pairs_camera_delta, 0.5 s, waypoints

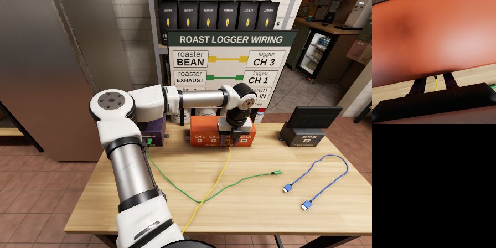R 173 75 646, 0 71 71, 100 0 -1, 38. Base. Camera 527, 0 -76 -65

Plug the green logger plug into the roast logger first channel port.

position x=+4 y=-12 z=-14 rotation rx=+0.1 ry=+2.0 rz=+1.7 grip=-1 | base forward=+0 left=+0 turn_left=+0.0
